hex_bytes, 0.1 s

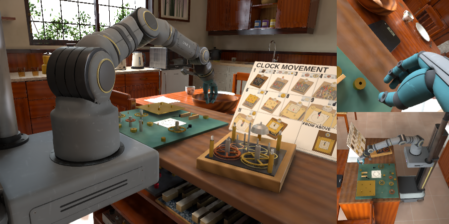R 178 224 1028, 0 100 -1, 69 1 72, 15, tips 13 26 105, 20 53 105, 6 53 105. Base. Camera 323, 0 26 97, 100 -1 0

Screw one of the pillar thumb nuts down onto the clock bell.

80F814894800800800CF9800800800800800800800800800800800800
